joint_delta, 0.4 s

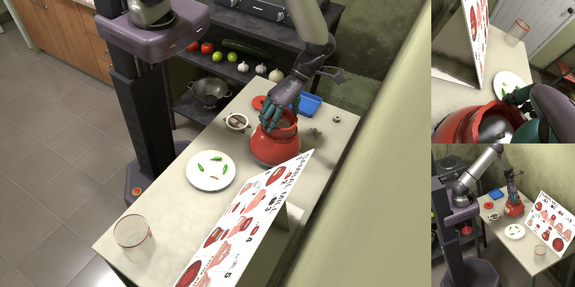R joints -10 59 16 90 132 -68 -18, 503 59 152, 4 -3 -100, -29 -96 1, 96, tips 11 -14 122, 22 103 125, 4 101 126, -12 98 122, -28 96 107. Torso joints 847. Base. Camera 738 -569 803, -40 51 -77, 79 62 0

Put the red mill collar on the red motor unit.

R503485503516491508490500t503490493i499513494m500513495r500516496l500514491 B500500500
